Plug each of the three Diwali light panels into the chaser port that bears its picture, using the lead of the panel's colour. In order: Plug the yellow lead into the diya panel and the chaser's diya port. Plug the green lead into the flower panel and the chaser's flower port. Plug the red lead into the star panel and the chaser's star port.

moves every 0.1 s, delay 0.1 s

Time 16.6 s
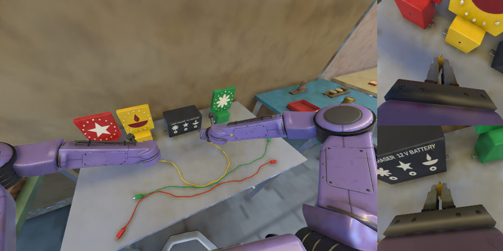C544 R520641378477569569595500531013e593557303 L439640341457574551577501564013e395564280 E491544

R489506515500497500500 L502508527501522499500
R491506515500497500500 L498509529501521499500
R494506513500498500500 L496509525501516500500
R496504509 L496507519500510500500
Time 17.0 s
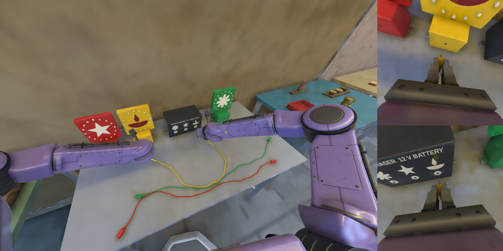C544 R516643383475569568594500535013e589559306 L440643351472575561591500541013e390568278 E491544

L497504510
L499501504
hold
R500500500
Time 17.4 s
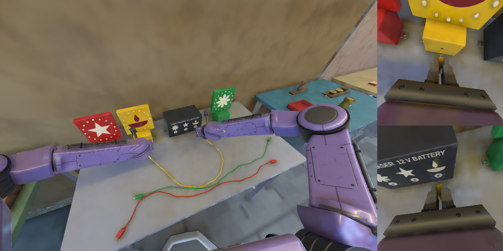C544 R515644385474569568594500535013e587560307 L439645355476575562593500536013e389570277 E491544

hold
R500500501
R499500504500499500500 L499499503
R497500508 L498499507500501499500
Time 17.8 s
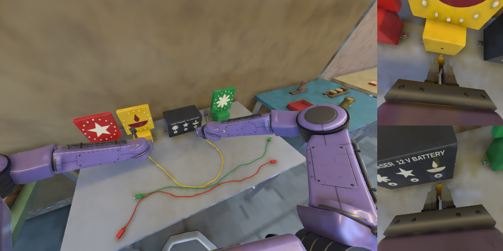C544 R515644385474569568594500535013e587560307 L439645355476575562593500536013e389570277 E491544

R496500509 L497499509
R496500509 L496500509
R496500508 L496500507
R497500507 L497500507
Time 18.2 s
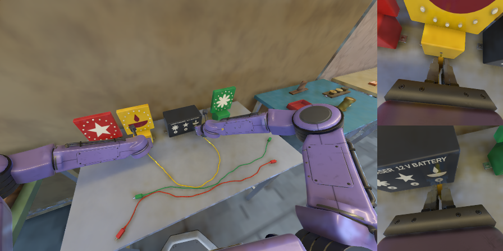C544 R514645388474569568593500536013e585561308 L437645358477575562594500535013e389570277 E491544

R497500507e493498502 L497500507
R497499509501500501500 L497500509501500501500
R496500511 L496501511502500501500
R495501514502500501500 L495501513
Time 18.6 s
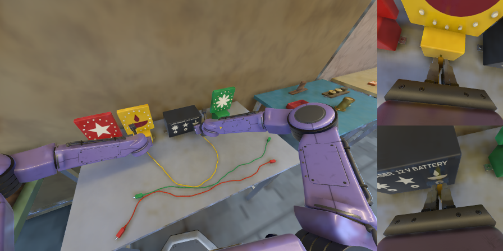C544 R513645391474569568593500536013e582561311 L437645361477575562594500535013e389571279 E491544

R495501516 L494501515503500500500
R494501518503500501500 L493501518503500501500
R493502521 L492501521504500501500
R492502523504500501500 L492501523
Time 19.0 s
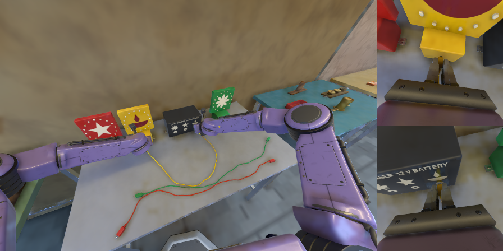C544 R512645393474569568593500536013e580561313 L436645363476575562593500535013e389572281 E491544

R493502522 L492501521504500501500
R492502523504500501500 L491501522
hold
hold
